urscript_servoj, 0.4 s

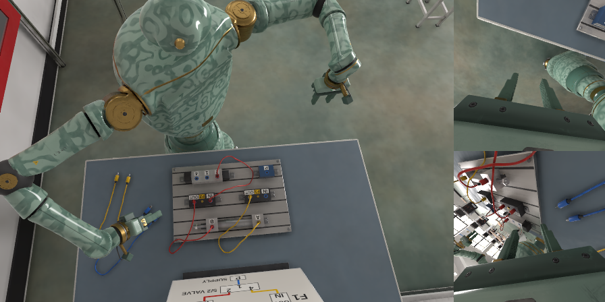R joints 51 101 -81 109 164 -66 18, 288 -390 918, 6 74 -67, -45 -57 -68, 46. L joints 88 70 -75 116 130 -119 -130, 420 341 1020, 1 0 -100, -58 -81 0, 46. Torso joints 329. Base. Camera 535 -291 1904, -23 25 -94, 70 72 2
servoj([0.8855, 1.7671, -1.4159, 1.8959, 2.8649, -1.1536, 0.3219]) # right
rq_move(149) # right
servoj([1.5287, 1.2284, -1.3057, 2.0324, 2.2611, -2.0707, -2.2670]) # left
rq_move(149) # left
set_torso([0.329])
set_base([0.000, 0.000, 0.0000])

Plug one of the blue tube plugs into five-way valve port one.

servoj([1.4670, 1.7030, -1.9795, 1.7510, 2.8582, -1.3274, 0.7213]) # right
servoj([1.5478, 1.2305, -1.3249, 2.0338, 2.2618, -2.0635, -2.2699]) # left
set_base([0.000, 0.000, 0.0001])
